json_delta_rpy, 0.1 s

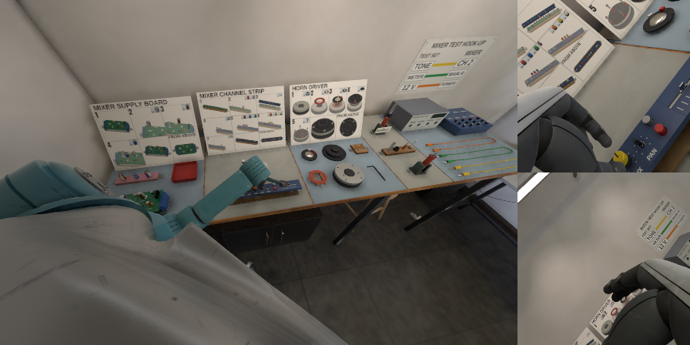R 438 -300 448, 0 100 10, 100 0 2, 96, tips 15 -12 123, 21 106 124, 4 106 125. L 441 272 81, 0 0 -100, -85 -53 0, 11, tips 15 -29 124, 15 -66 126, 7 -43 73. Base. Head 35 50. Camera 96 44 640, 53 37 -77, 57 -82 0

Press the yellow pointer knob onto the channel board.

{"left": {"position": {"x": 0.4, "y": 0.2, "z": 0.0}, "rotation": {"roll": -0.2, "pitch": -0.1, "yaw": 0.0}, "grip": 0.12}}
